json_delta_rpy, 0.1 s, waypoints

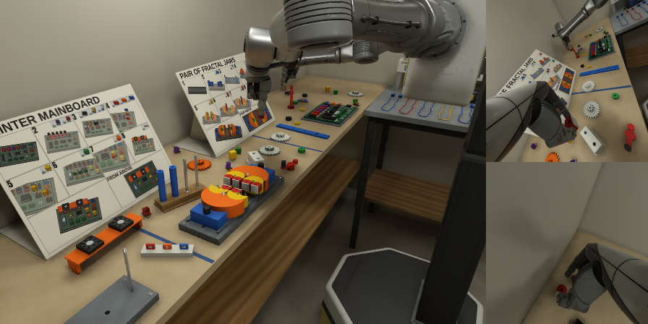R 801 -534 49, 31 2 -95, 5 -100 0, 21, tips 14 25 134, 16 77 135, 7 47 80, -11 44 71. L 477 275 183, 0 0 -100, -58 81 0, 11, tips 15 -31 134, 17 -67 136, 7 -48 69, -11 -47 61. Base. Camera -38 1177 533, 48 -75 -45, -84 -54 0

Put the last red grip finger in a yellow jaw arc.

{"right": {"position": {"x": 0.1, "y": 0.0, "z": -10.0}, "grip": 0.21, "thumb": {"thumb_x": -0.1, "thumb_y": 0.0, "thumb_z": 0.0}, "index": {"index_x": 0.2, "index_y": -0.5, "index_z": -0.1}, "middle": {"middle_x": -0.1, "middle_y": 0.2, "middle_z": 0.3}, "ring": {"ring_x": 0.0, "ring_y": -0.1, "ring_z": 0.2}}, "left": {"position": {"x": 0.3, "y": -0.3, "z": 0.0}, "grip": 0.00, "thumb": {"thumb_x": -3.0, "thumb_y": -8.0, "thumb_z": -2.0}, "index": {"index_x": 1.1, "index_y": 7.9, "index_z": -2.1}, "middle": {"middle_x": 0.0, "middle_y": 0.0, "middle_z": -0.1}, "ring": {"ring_x": 0.0, "ring_y": 0.9, "ring_z": 0.9}}, "base": {"forward": 0.0, "left": 0.0, "turn_left": 0.1}}
